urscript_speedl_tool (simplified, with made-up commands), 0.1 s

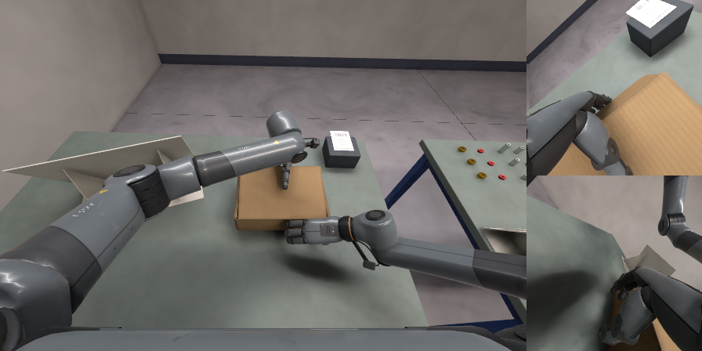R 118 625 248, -31 89 32, -95 -29 -11, 60, tips 17 9 123, 27 85 125, 6 85 125, -16 86 121. L 67 570 433, 0 89 -45, -1 -45 -89, 96, tips 17 36 107, 31 -124 114, 6 -122 122, -20 -125 111. Base. Head 0 52. Camera 659, 0 79 61, 100 0 0

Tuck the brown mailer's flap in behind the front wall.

right: speedl(in_tool([0.000, 0.000, 0.000, 0.00, 0.00, 0.00]), a=5)
right: rq_move(97)
right: set_thumb([0.000, 0.000, 0.000])
right: set_index([0.000, 0.000, 0.000])
right: set_middle([0.000, 0.000, 0.000])
right: set_ring([0.000, 0.000, 0.000])
left: speedl(in_tool([0.004, 0.051, -0.007, 0.28, 0.02, -0.02]), a=5)
left: rq_move(0)
left: set_thumb([0.000, -0.010, 0.014])
left: set_index([0.000, 0.000, 0.000])
left: set_middle([0.000, 0.000, 0.000])
left: set_ring([0.000, 0.000, 0.000])
set_base([0.000, 0.000, 0.00])
set_head([0.00, 0.00])
